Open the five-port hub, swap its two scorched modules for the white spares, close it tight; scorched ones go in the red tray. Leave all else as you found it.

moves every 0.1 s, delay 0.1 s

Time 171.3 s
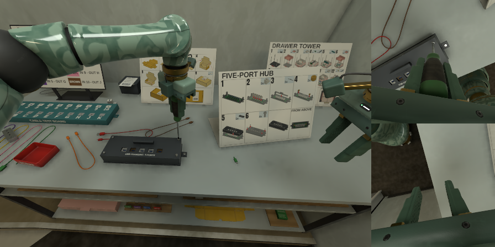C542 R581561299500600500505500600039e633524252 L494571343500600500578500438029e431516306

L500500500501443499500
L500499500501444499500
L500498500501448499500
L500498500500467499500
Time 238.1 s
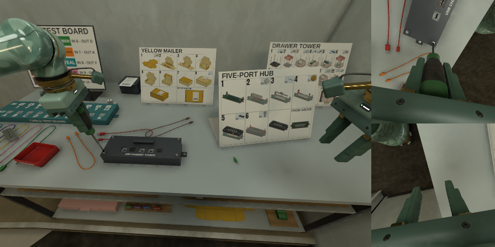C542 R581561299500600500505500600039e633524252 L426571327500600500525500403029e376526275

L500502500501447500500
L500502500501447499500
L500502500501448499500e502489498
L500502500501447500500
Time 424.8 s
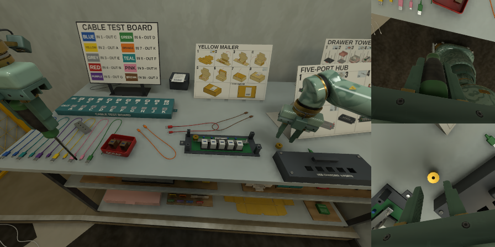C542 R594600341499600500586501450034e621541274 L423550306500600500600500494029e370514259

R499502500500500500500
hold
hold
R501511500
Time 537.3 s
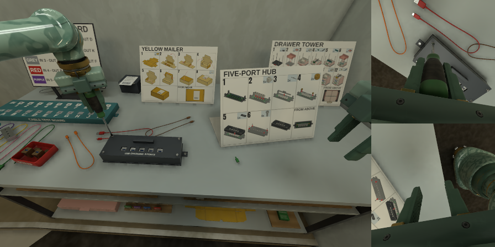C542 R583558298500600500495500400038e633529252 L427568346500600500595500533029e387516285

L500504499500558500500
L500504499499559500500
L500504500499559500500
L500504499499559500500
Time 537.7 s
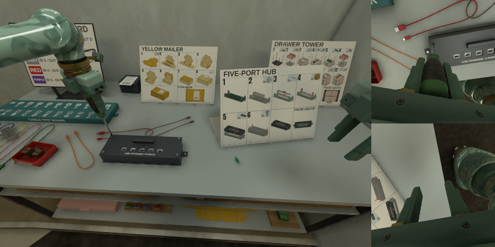C542 R583558298500600500495500400038e633528252 L428568346500600501585500447029e386522286

L499504499500558501500
L499504499500558501500
L499504499499559501500e501511503
L499504499499559501500e500509501
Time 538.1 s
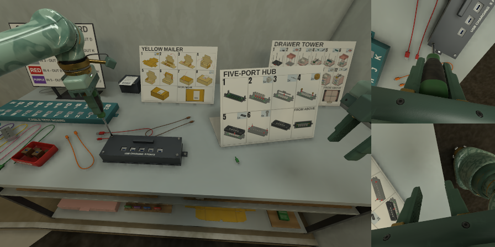C542 R583558298500600500495500400038e633528252 L428568345500600500512500401029e386528287

L499504499500559501500e501513503
L498504500500559501500
L498504500499558501500
L498504500500559501500
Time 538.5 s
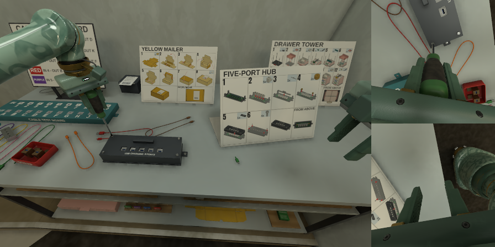C542 R583558298500600500495500400038e633529252 L428568345500600500430500429029e386533288

L498503500500559500500
L498504500500559500500e501510501
L498504500500559501500e500505500
L499504500500558501500e499504499
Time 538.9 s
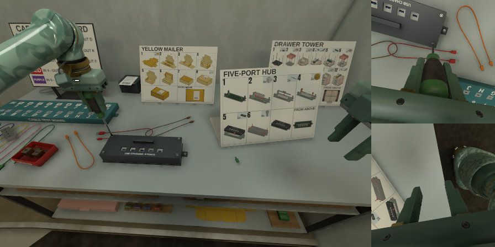C542 R583558298500600500495500400038e633529252 L427569345501600500401501510029e387537289

L499503501500559501500e500505500
L499503501500559500500
L499503501500559500500
L499503501500559500500
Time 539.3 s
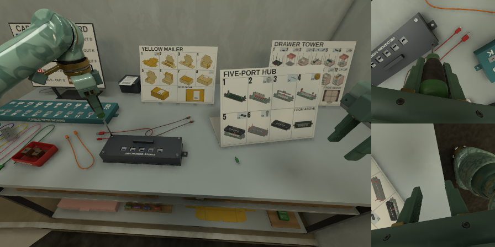C542 R583558297500600500495500400038e633528252 L427569345500600500445500584029e388539289

L500503501500554500500
L500503501500533500500
L500503500501512500500
hold
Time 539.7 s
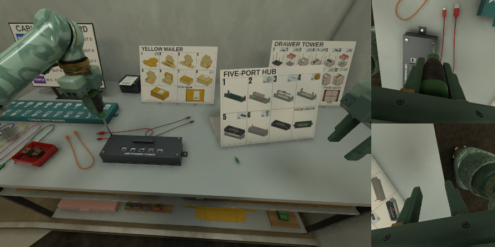C542 R583558298500600500495500400038e633528252 L427569345500600499515501599029e390543291

hold
L499498500
L499494500500497500500
L499493499501477500500
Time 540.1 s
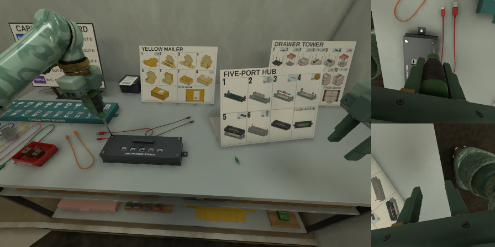C542 R583558297500600500495500400038e633528252 L427568345500600500517500599029e389543290

L500496498501456500500
L501499497500447500500
L500499498500446499500
L500499499501446499500
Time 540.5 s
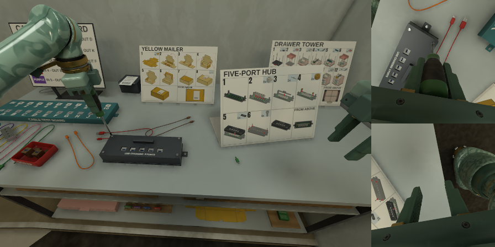C542 R583558297500600500495500400038e633528252 L427567345500600500462500593029e388538289

L501499498501446500500
L501499499501446500500
L501499499501446500500
L501499499500447500500
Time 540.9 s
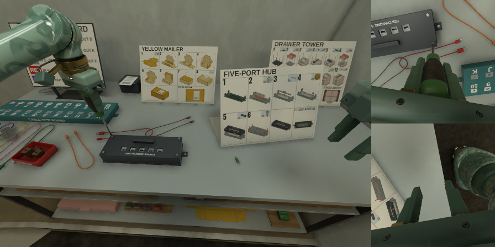C542 R583558297500600500495500400038e633528252 L427567344500600500406500533029e386532287

L501499500500446500500
L502499500501446500500
L502499500501446500500
L501499500500446499500
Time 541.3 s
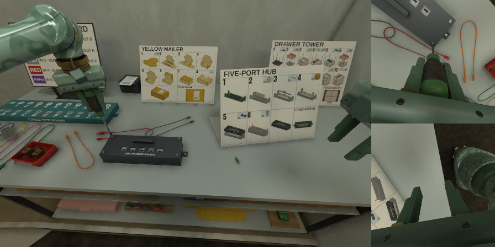C542 R583558297500600500495500400038e633528252 L428567344500600500412500453029e386526286

L500499501500446499500
L500499501500446500500
L500499501501446500500
L500499501501446500500
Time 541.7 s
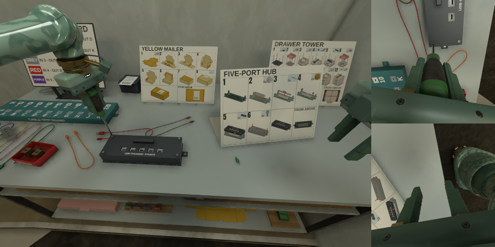C542 R583558297500600500495500400038e633528252 L428567345500600500476500403029e387521286

L500499501500446500500
L499499501500446500500
L499499500500446500500
L499499500500446500500e504485497
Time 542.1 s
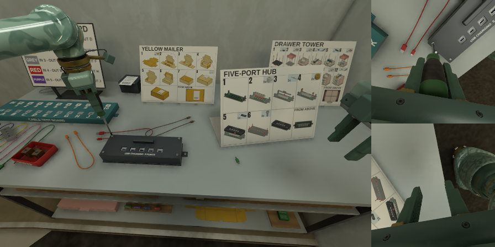C542 R583558297500600500495500400038e633528252 L428567346500600500556500417029e388516285

L499499500501446500500
L499499500501446500500
L499500499500446499500
L498499499500445499500e501497500
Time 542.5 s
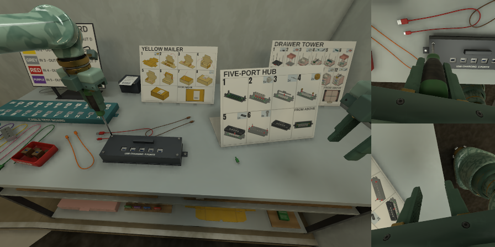C542 R583558298500600500495500400038e633528252 L427567346500600500599500486029e389510284

L498499499500446500500e498503500
L498500499500446500500e498502499
L499499499501446500500e499501500
L500499498501446500500e498500498
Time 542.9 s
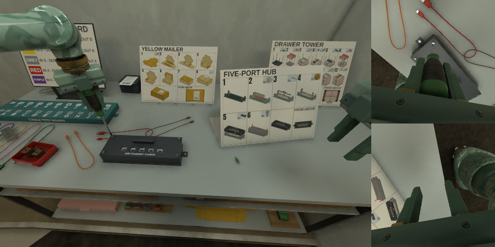C542 R583558298500600500495500400038e633529252 L427567346500600500576500564029e389509283

L500499498500449500500
L500499499500469500500
L500499499500489500500
hold
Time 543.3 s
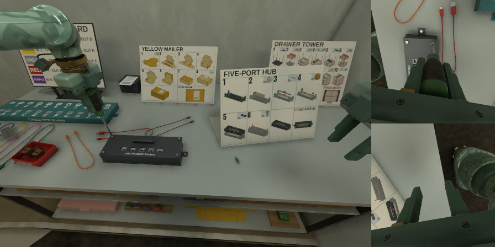C542 R583558297500600500495500400038e633528252 L427567346500600500519500598029e390508283

hold
L500501500
L501504500
L501506499
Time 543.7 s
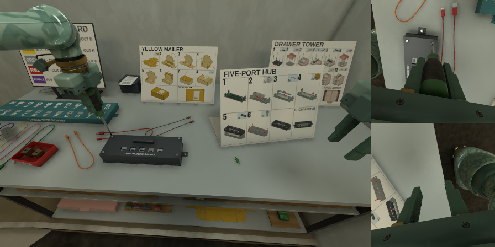C542 R583558297500600500495500400038e633528252 L427567345500600500517500598029e389508283

L500506499500504500500
L499505500500523500500
L500505501500544500500
L500505501500553500500
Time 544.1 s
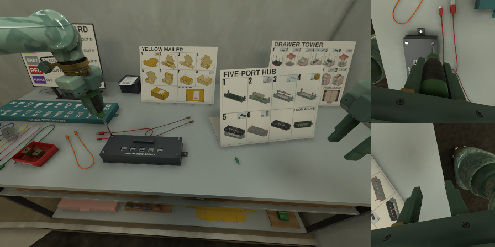C542 R583558298500600500495500400038e633529252 L427569346500600500532500595029e389509284

L500505501500555500500
L500505500500555500500
L500505500500555500500
L501505500499555500500
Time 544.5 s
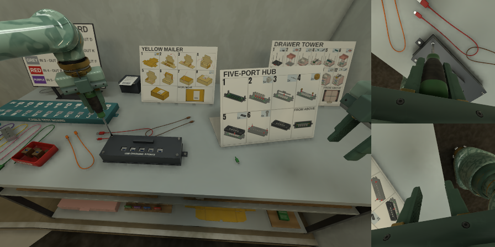C542 R583558298500600500495500400038e633529252 L427569346500600500591500541029e387515285

L501505500499555500500
L500505499500556500500
L500505498500556500500
L500505499499556500500
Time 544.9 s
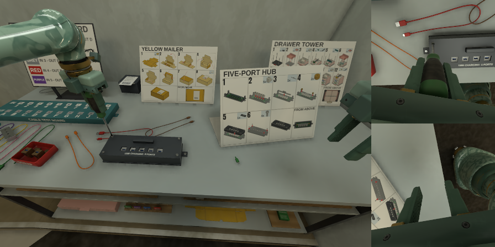C542 R583558298500600500495500400038e633529252 L428569346500600500591501459029e386521286

L500505499499555500500
L500505499499555500500
L499505499499555500500
L499505499499555500500
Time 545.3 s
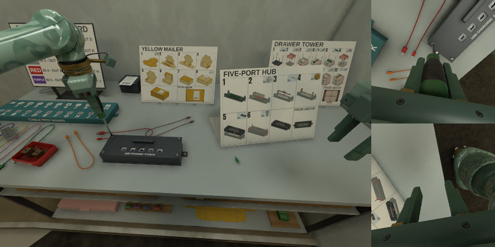C542 R583558298500600500495500400038e633529252 L428569345500600501530501405029e386526287

L499505499499556500500
L499505499500556501500
L499505499500555501500
L499505499499555501500
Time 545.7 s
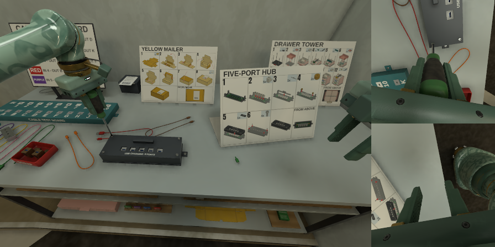C542 R583558298500600500495500400038e633529252 L428569345500600500448500414029e386532288

L499504500499556500500
L499504500499555500500
L499504499500555500500e501511501
L499505499500555500500e499506499
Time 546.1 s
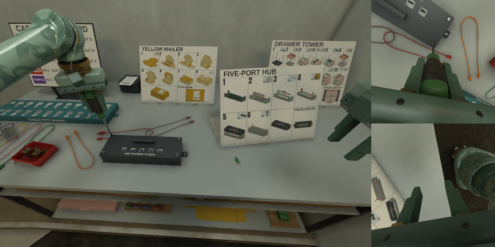C542 R583558298500600500495500400038e633529252 L428569345500600500402500481029e387537289

L499505500500556500500e499503499
L499505501499555500500e500502500
L500504501499555500500e501506501
L500504500499555500500
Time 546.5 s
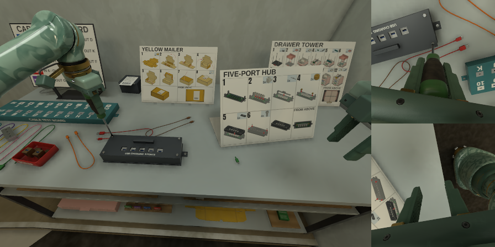C542 R583558298500600500495500400038e633529252 L427569345500600500421500561029e387538289

L500504500499555500500
L500504500500556500500
L500503500500553499500
L500499500499532499500
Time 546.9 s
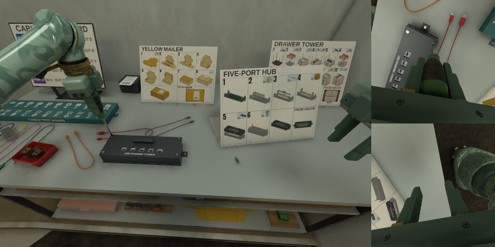C542 R583558298500600500495500400038e633528252 L427569345499600500492500600029e389542290

L500494500500507500500
L500494499501479500500
L500496498501457499500
L500499498500448499500
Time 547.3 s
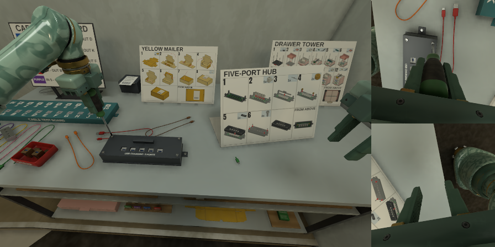C542 R583558297500600500495500400038e633528252 L427567345499600500505500600029e389542290

L500500499500446500500
L500499499501446500500
L500498499501446500500
L500499499501446500500
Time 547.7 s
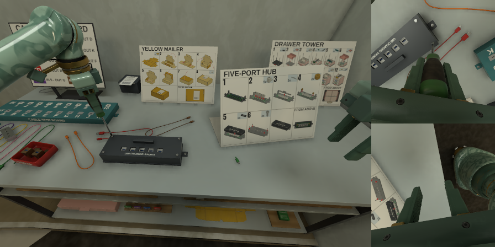C542 R583558297500600500495500400038e633528252 L427567345500600500430500572029e387535288

L501500499501446499500
L501499499501446499500
L501499499500445500500
L501499499500446500500
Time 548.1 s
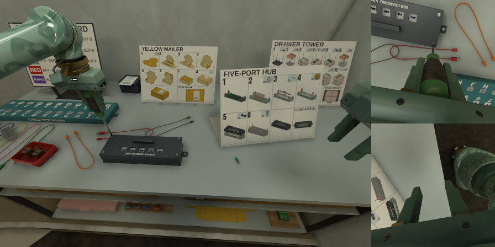C542 R583558297500600500495500400038e633528252 L428567345500600501400500497029e386530287

L501499500500447500500
L500499500500446500500
L501499500501446500500
L501499500501446500500
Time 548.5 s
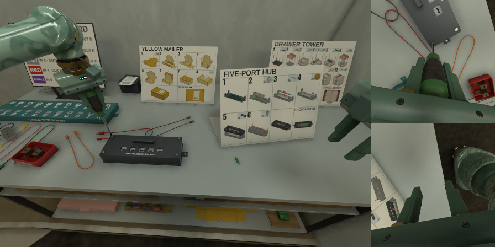C542 R583558297500600500495500400038e633528252 L428567345500600500435500424029e386524286

L500499500500446500500
L500500501500446500500
L500500501500446500500
L499499500501446500500
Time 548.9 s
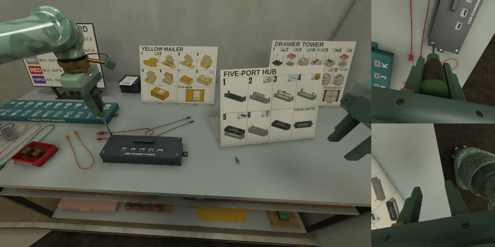C542 R583558298500600500495500400038e633528252 L428567345500600500513500401029e387519285

L499498500501446500500
L499499500500445499500
L499499500500445499500
L499499500500446500500
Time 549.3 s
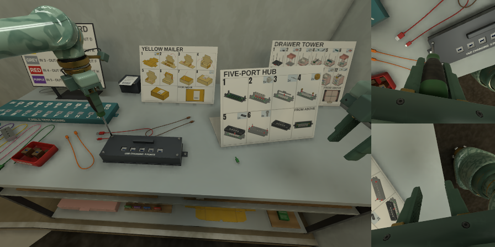C542 R583558298500600500495500400038e633528252 L428567346500600500583500444029e388514284

L499499500500447500500
L499499500501446500500
L499499499501446500500e501497500
L499499499500446500500e498504500
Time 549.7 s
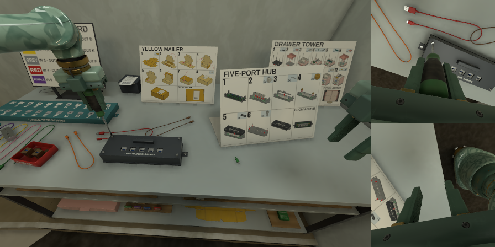C542 R583558298500600500495500400038e633528252 L427567346500600500597500524029e389509283

L499500499500446500500
L499499499500446500500e500498499
L500499498501450500500
L500500498501469500500
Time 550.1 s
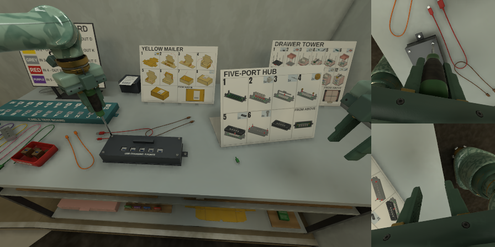C542 R583558298500600500495500400038e633528252 L427567346500600500547500588029e389509283

L500499499500490500500
hold
L500499500500500500500
hold
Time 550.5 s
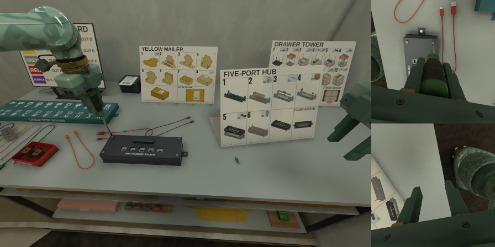C542 R583558298500600500495500400038e633529252 L427567345500600500521500598029e389508283

L500501499
L500503499
L499505500
L500506500500504500500
L500505500500524500500
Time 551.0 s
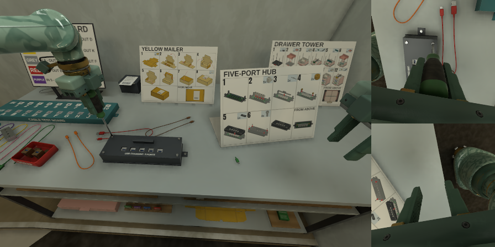C542 R583558298500600500495500400038e633529252 L427569346500600500521500598029e389508283

L500505500500546500500
L500505501499556500500
L500505501499558500500
L500505500500559500500
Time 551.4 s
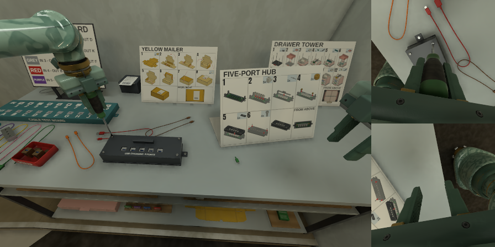C542 R583558298500600500495500400038e633529252 L427569346500600500572500570029e388513284

L500505499500559500500
L500505499499559500500
L500505500499558500500
L500505499499559500500
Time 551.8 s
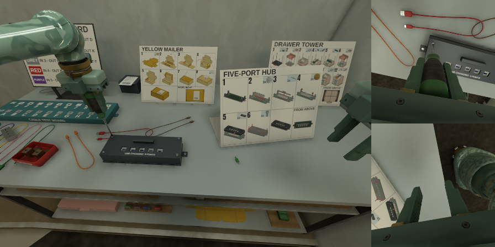C542 R583558298500600500495500400038e633529252 L428569346500600501599500488029e387519285

L500505499499559500500
L500505499499559500500
L500505498499559500500
L500504498500559500500
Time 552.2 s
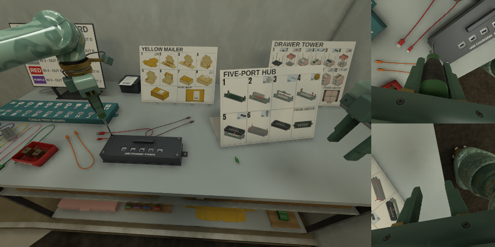C542 R583558298500600500495500400038e633529252 L428569346500600500553500415029e386525287

L499504499499558500500
L499504499499559501500
L500504499499559501500
L499504499500559501500
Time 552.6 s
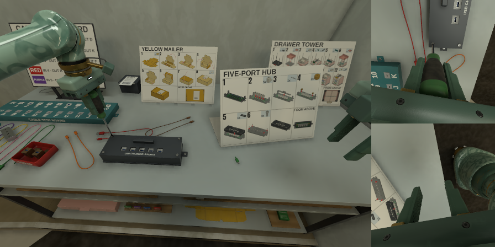C542 R583558298500600500495500400038e633529252 L428569345500600500467500406029e386530287

L499504499499559500500
L499504500499559500500
L499504500499558500500
L499504499500558500500e500511500
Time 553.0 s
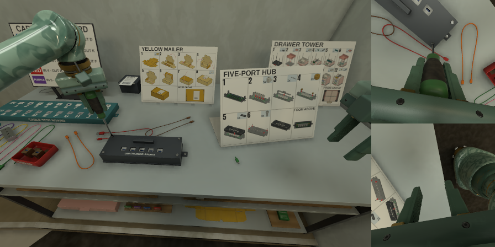C542 R583558298500600500495500400038e633529252 L428569345500600500406500467029e387536289

L499504499500558500500e499506499
L499504500499559500500e499504499
L499504501499559500500e499502499
L500504500499558500500
